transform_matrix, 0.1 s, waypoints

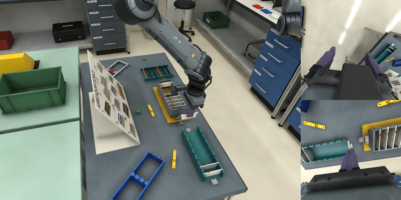R 183 -359 963, -1 -4 -100, -95 32 0, 2. L 461 -53 1154, 0 0 -100, 0 -100 0, 94. Base. Camera 625 -867 1631, -61 42 -67, 55 83 1
right matrix: -0.321 -0.947 -0.014 0.183 -0.946 0.321 -0.042 -0.359 0.044 -0.001 -0.999 0.963; gripper: 0.002
left matrix: 1.000 0.000 -0.001 0.461 0.000 -1.000 -0.001 -0.053 -0.001 0.001 -1.000 1.154; gripper: 0.094
base: 0.000 0.000 0.000

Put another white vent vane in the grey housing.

right matrix: -0.322 -0.947 -0.001 0.132 -0.947 0.322 -0.007 -0.345 0.006 -0.002 -1.000 0.964; gripper: 0.000
